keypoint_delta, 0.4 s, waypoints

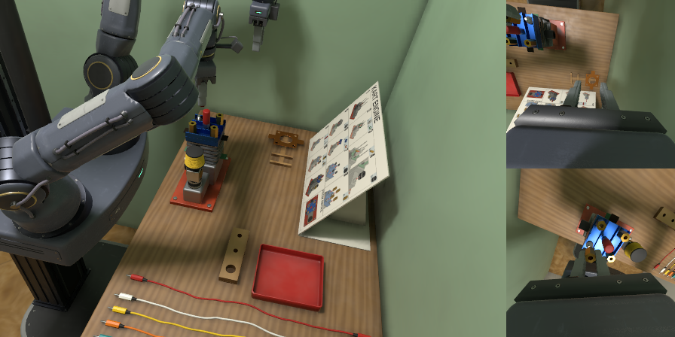R -81 558 862, 0 100 0, 33 0 -94, 17. L 61 466 1023, 0 100 0, 19 0 98, 36. Base. Camera 1623, 7 68 73, 99 -10 0

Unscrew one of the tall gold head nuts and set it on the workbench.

R513477443519501484480501516 L500500499499499501499499501 B500500500
